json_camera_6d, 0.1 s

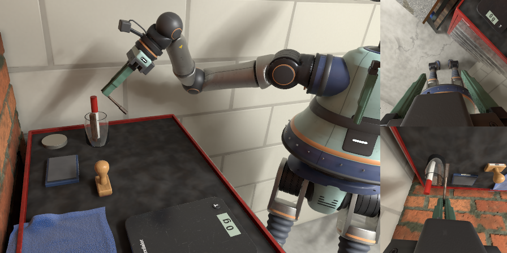R -215 -95 778, -72 68 15, 29 48 -83, 4. L 366 -7 563, -7 88 47, -92 -24 30, 80. Camera 473, 7 -88 -47
{"right": {"position": [-0.215, -0.095, 0.778], "rotation": [0.634, 0.553, 0.541, 0.288, 0.481, -0.828], "gripper": 0.004}, "left": {"position": [0.366, -0.007, 0.563], "rotation": [-0.378, 0.411, -0.830, -0.923, -0.236, 0.304], "gripper": 0.080}}

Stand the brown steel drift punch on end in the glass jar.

{"right": {"position": [-0.222, -0.103, 0.784], "rotation": [0.592, 0.648, 0.479, 0.154, 0.492, -0.857], "gripper": 0.000}, "left": {"position": [0.366, -0.007, 0.563], "rotation": [-0.378, 0.411, -0.830, -0.923, -0.237, 0.304], "gripper": 0.080}}
